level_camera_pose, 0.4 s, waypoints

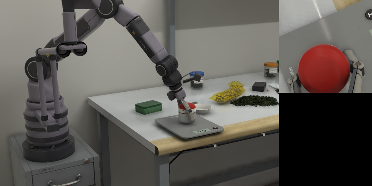R 159 443 1354, 37 92 12, 31 0 -95, 61. Camera 1240, -1 26 97, 100 3 0
R540611589537592512531500405061

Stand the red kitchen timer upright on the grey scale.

R540613589537592512531500405086
